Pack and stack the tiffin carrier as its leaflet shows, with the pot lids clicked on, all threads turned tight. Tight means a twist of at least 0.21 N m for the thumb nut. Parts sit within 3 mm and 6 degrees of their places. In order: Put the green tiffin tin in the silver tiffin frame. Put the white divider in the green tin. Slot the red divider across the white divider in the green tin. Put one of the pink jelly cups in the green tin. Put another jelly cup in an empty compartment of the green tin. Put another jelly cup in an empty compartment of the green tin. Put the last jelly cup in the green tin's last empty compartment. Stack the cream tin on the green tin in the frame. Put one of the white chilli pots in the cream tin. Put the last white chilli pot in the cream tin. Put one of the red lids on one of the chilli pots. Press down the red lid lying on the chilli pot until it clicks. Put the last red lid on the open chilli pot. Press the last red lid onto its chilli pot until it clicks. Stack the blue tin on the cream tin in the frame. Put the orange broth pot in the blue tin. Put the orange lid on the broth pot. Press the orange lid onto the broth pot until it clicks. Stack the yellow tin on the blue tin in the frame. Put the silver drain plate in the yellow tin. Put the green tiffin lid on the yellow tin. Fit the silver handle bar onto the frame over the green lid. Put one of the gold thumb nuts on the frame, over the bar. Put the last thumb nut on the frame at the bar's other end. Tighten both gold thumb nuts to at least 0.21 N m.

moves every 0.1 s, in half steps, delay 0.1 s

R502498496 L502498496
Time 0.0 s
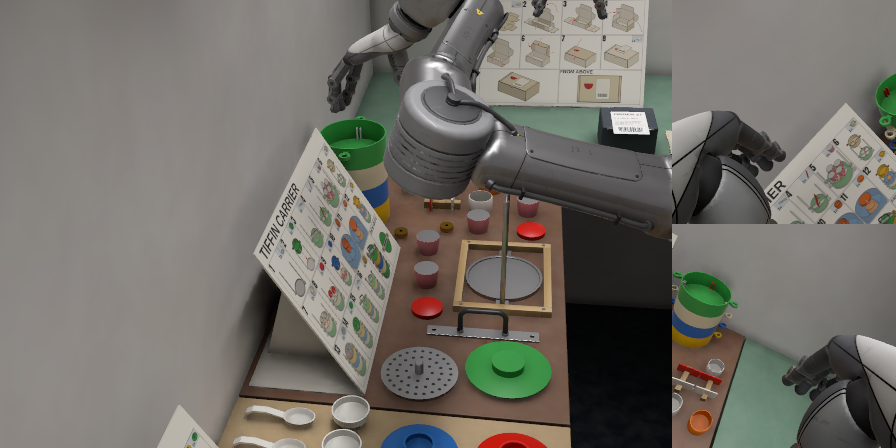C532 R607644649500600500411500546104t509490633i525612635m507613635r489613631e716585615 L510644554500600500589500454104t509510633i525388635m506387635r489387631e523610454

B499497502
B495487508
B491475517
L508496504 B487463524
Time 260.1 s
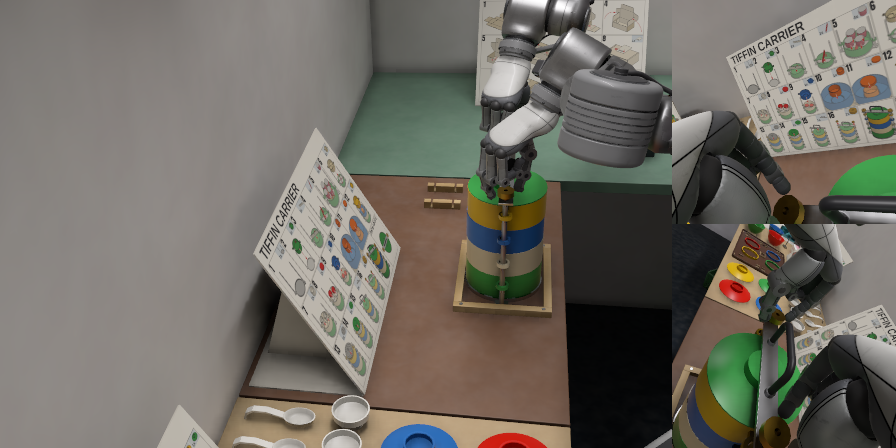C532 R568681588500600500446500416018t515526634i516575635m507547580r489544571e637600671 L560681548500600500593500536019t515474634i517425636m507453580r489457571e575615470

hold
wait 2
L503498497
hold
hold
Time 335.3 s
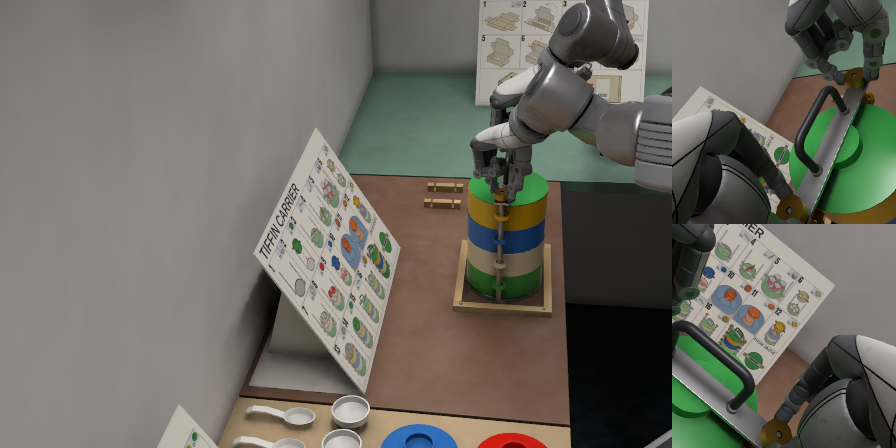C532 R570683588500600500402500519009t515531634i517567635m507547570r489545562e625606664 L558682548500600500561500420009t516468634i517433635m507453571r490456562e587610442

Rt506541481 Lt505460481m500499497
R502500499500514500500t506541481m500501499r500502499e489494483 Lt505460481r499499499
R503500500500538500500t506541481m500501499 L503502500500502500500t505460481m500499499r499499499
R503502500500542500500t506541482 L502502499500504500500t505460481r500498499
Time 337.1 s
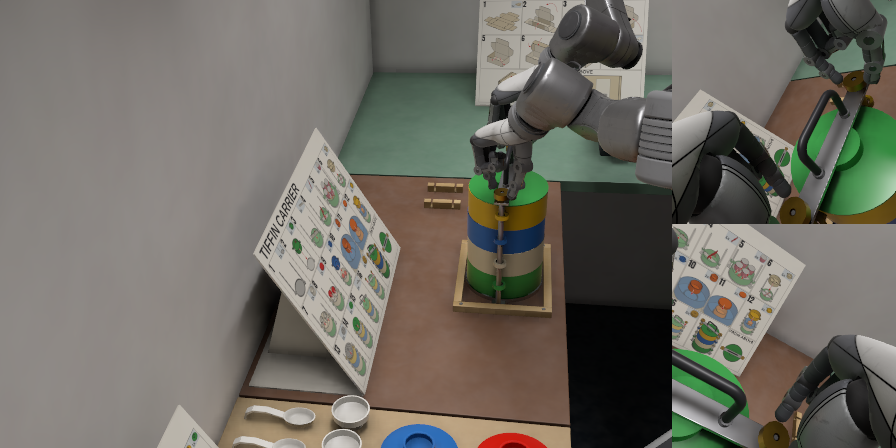C532 R570680588500600500408500540019t514525634i518573635m507548569r489547561e622603659 L558680548500600500559500419018t515474634i517426635m507452569r489454561e588608442

R512432527501476502500m500500506r500499506 L505430462498480501500m500500507r500501506e535458476
R516438541501468502500m500500506r500499505 L509440448498476501500t500499500m500499504r500500504e540468464
R518450550500466500500t500501500m500499505r500498504 L510456440500474500500m500499503e543482457
R520464556499464498500r500499502 L509468436500474500500e544488456
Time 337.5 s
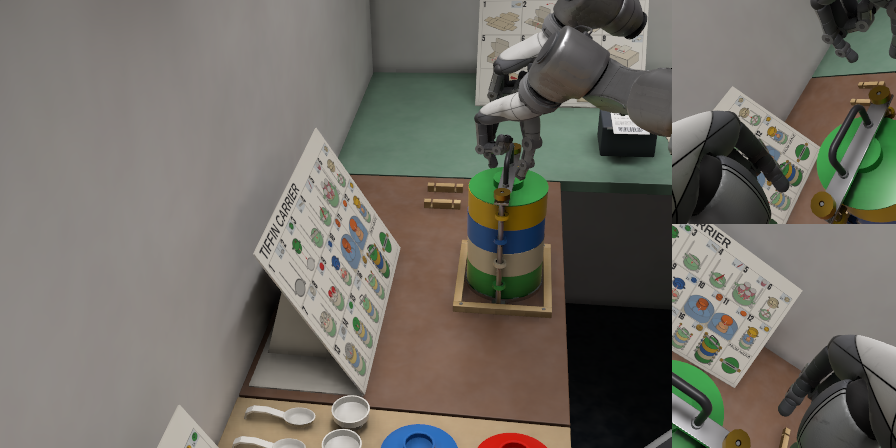C532 R572667593499600501403499525023t514523634i517578635m507548577r489544569e634596666 L559666540500600500569500428023t514477634i517422635m507454578r489457570e596600436

R525474559500464500500 L511474434500476500500r500500501
R531480563500466500500 L513480437499478498500
R535486559500470500500 L514486445497482500500
R533488550500476500500 L512490454497486500500
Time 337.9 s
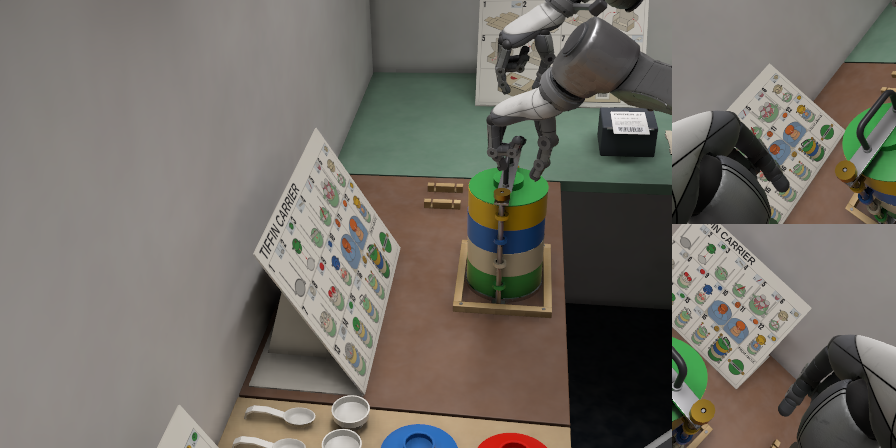C532 R578661607499600500400499496023t514524634i517578635m507547580r489543571e658599682 L561660525500600501582501443023t514477634i517422635m507453580r489457571e608599423

R524492532499486498500 L507492468499492498500
R511496514 L503496485500496500500
hold
R500498497502500499500
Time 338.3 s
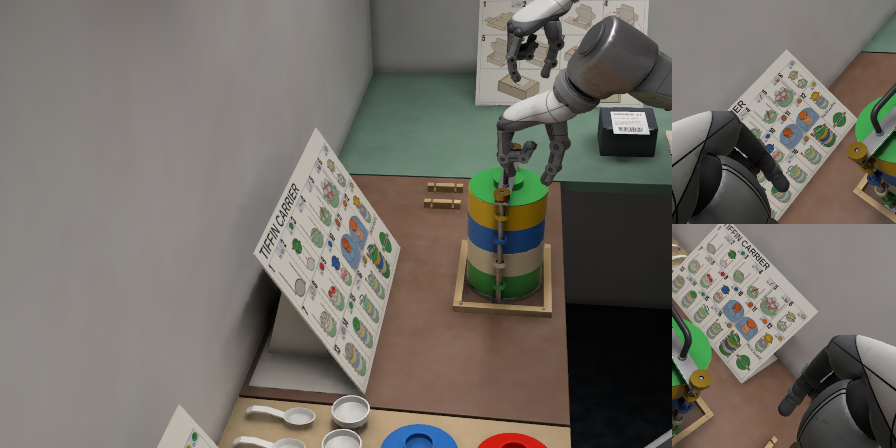C532 R582659613499600500401499487023t514524634i517578635m507547580r489543571e665600685 L562659520499600501585501447023t514477634i517422635m507453580r489457571e611599420

R502498499
hold
hold
hold
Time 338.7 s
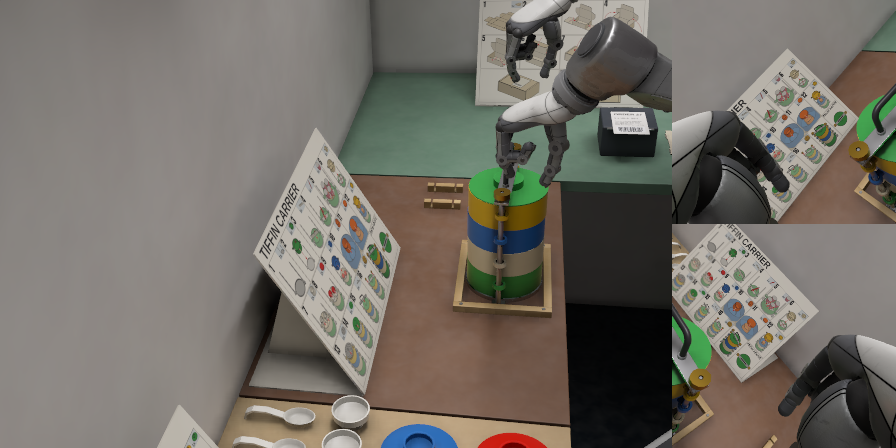C532 R582659613500600500401500487023t514524634i517578635m507547580r489543571e665600685 L562659520500600500585501447023t514477634i517422635m507453580r489457571e611599420

L503498500
hold
hold
hold
